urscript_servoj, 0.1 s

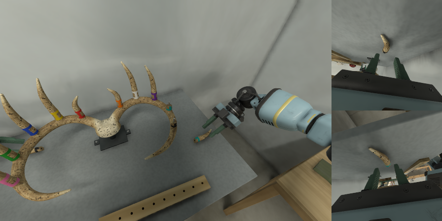R joints 99 38 -88 62 -49 79 -101, 551 -192 50, -30 68 -67, -91 -40 -1, 41. L joints 84 74 -78 47 -34 80 -110, 469 590 56, 30 -68 -67, 92 40 1, 41. Torso joints 394. Base. Head 0 46. Camera 200 0 539, 70 0 -72, 0 -100 0
servoj([1.7321, 0.6596, -1.5432, 1.0792, -0.8551, 1.3721, -1.7674]) # right
rq_move(159) # right
servoj([1.4627, 1.2897, -1.3568, 0.8192, -0.5848, 1.3926, -1.9179]) # left
rq_move(159) # left
set_torso([0.394])
set_base([0.000, 0.000, 0.0000])
set_head([-0.0016, 0.7984])

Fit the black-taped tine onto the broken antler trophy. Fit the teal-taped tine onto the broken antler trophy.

servoj([1.7318, 0.6588, -1.5433, 1.0775, -0.8548, 1.3730, -1.7683]) # right
servoj([1.4457, 1.2833, -1.3565, 0.7962, -0.5733, 1.4012, -1.9380]) # left
set_base([0.000, 0.000, 0.0002])
